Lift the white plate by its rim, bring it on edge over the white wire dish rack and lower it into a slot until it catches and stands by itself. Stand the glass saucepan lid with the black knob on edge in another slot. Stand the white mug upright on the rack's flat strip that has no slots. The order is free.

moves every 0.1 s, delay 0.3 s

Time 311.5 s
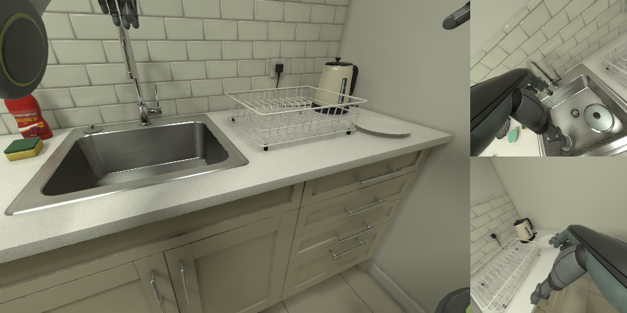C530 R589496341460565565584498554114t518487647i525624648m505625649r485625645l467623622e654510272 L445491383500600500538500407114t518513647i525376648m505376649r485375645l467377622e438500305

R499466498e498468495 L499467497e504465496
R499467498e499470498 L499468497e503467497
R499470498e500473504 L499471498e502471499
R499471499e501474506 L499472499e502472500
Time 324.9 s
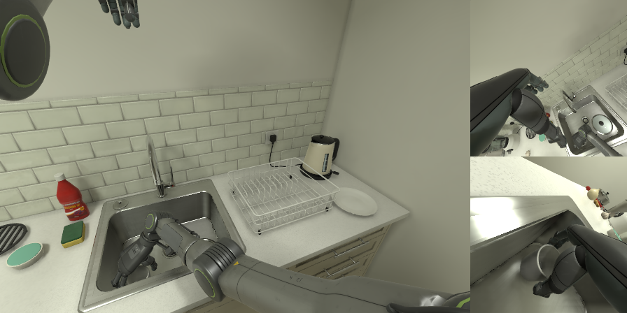C530 R412694361491599511426500432088t518502648i528608649m507607649r488548579l474547571e494618323 L446491382500600500538500408114t518513647i525376648m505376649r485375645l467377622e439501304

R502498498500500500500t500503500i500496500m500501500
Rt500503500i500496500m500501500
Rt500503500i500496500
Rt500503500i500501500
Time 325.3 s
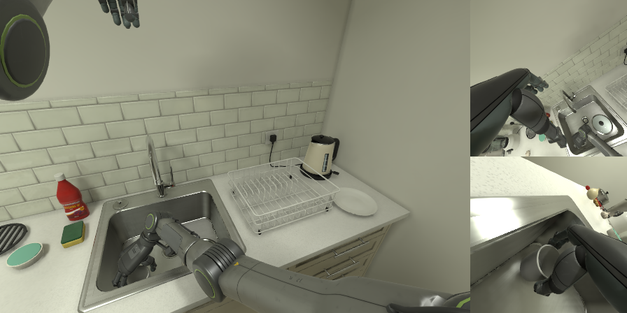C530 R412694361491599511426500433080t518505648i528603649m507602649r488548579l474547571e494618323 L446491382500600500538500408114t518513647i525376648m505376649r485375645l467377622e439501304

Rt500503500
Rt500503500
Rt500506500i500496500m500496500r500500499l501500499
Rt501520498i499488499m500489498r500500497l501500497
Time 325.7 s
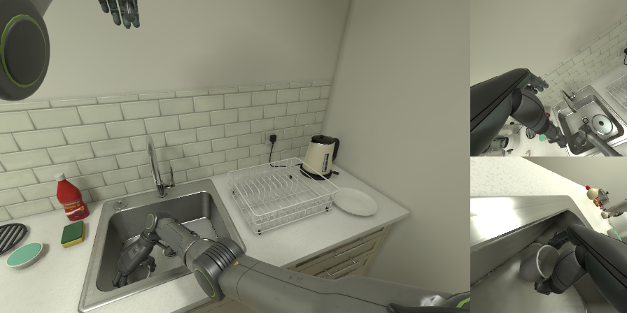C530 R412694361491599510426500433076t518509648i528603649m507603649r488548579l474547571e494618323 L446491382500600500538500408114t518513647i525376648m505376649r485375645l467377622e439501304

Rt502534495i499482499m500483497r500500496
R502496497t502535494i499482498m500484496l501500497
R502493497t502537493i499479498m500481497r500500497l501501497
R504487499i498479498r500500497l501501497
R507480502500501500500m499481496r500500497l500501497
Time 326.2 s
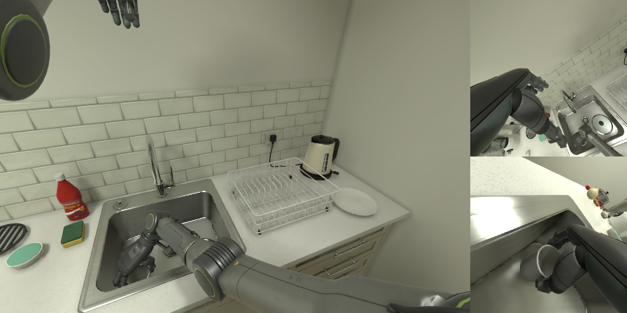C530 R412694361491599510426500433071t519512648i529601649m508600649r488548575l475547568e494618323 L446491382500600500538500408114t518513647i525376648m505376649r485375645l467377622e439501304

R514473508500503500500t502537493r500501497l500500497
R523466514500505500500r500501497l500500497
R532461521500507500500
R540459526500508500500r500501497l500501498
